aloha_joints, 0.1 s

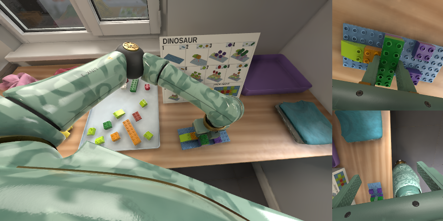R joints 164 77 -126 96 -136 149 -165, 416 -488 356, 0 0 -100, -85 -53 0, 110. L joints 91 -3 -102 99 106 -97 -19, 360 -83 42, 0 0 -100, 47 -88 0, 31. Torso joints 233. Base. Camera 173 21 509, 46 15 -87, 31 -95 0
[1.586, -0.046, -1.777, 1.725, 1.852, -1.696, -0.327, 0.28, 2.859, 1.345, -2.191, 1.674, -2.377, 2.599, -2.887, 1.00, 0.233, 0.000, 0.000, 0.000]

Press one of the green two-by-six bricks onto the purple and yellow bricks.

[1.580, -0.045, -1.781, 1.725, 1.840, -1.689, -0.323, 0.00, 2.861, 1.343, -2.192, 1.671, -2.377, 2.601, -2.890, 1.00, 0.233, 0.000, 0.000, 0.000]
